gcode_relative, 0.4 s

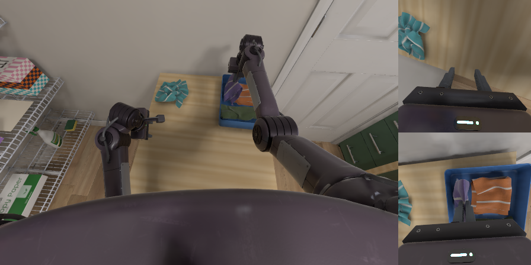R 724 -209 877, 23 3 -97, -12 -99 -6, 4. L 468 192 857, 34 -4 -94, -94 4 -34, 48. Base. Camera 122 -3 1434, 49 -2 -87, -4 -100 0

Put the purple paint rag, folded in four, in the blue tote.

T1 G91 G1 X-4.9 Y-29.6 Z-12.8 A4.0 B-0.5 C0.3 S2.3
